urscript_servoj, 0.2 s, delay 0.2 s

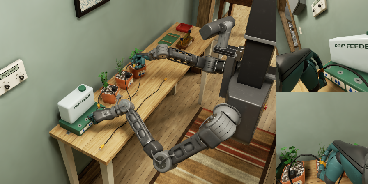R joints 59 28 -46 92 30 -69 80, 713 -103 204, 34 50 -79, 90 -41 13, 2, tips 18 35 106, 19 57 108, 7 45 62, -10 43 55. L joints 35 23 -25 91 -19 -78 86, 711 325 90, 57 6 -82, -44 -82 -37, 1, tips 17 -35 105, 21 -58 108, 7 -45 62, -10 -43 56. Torso joints 304. Base. Camera -135 1182 1239, 42 -66 -63, -85 -53 -2
servoj([1.0345, 0.4940, -0.7965, 1.6062, 0.5235, -1.2001, 1.3884]) # right
rq_move(251) # right
set_thumb([0.018, 0.035, 0.106]) # right
set_index([0.019, 0.057, 0.108]) # right
set_middle([0.007, 0.045, 0.062]) # right
set_ring([-0.010, 0.043, 0.055]) # right
servoj([0.6034, 0.4089, -0.4437, 1.5877, -0.3351, -1.3535, 1.5074]) # left
rq_move(252) # left
set_thumb([0.017, -0.035, 0.105]) # left
set_index([0.021, -0.058, 0.108]) # left
set_middle([0.007, -0.045, 0.062]) # left
set_ring([-0.010, -0.043, 0.056]) # left
set_torso([0.304])
set_base([0.000, 0.000, 0.0000])

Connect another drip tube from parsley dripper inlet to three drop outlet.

servoj([1.0027, 0.3345, -0.7685, 1.4475, 0.3842, -1.0282, 1.5669]) # right
rq_move(255) # right
set_thumb([0.020, 0.047, 0.100]) # right
set_index([0.021, 0.045, 0.100]) # right
servoj([0.6348, 0.2898, -0.4205, 1.4809, -0.4658, -1.3633, 1.7985]) # left
rq_move(255) # left
set_thumb([0.020, -0.046, 0.100]) # left
set_index([0.021, -0.045, 0.100]) # left
set_torso([0.305])
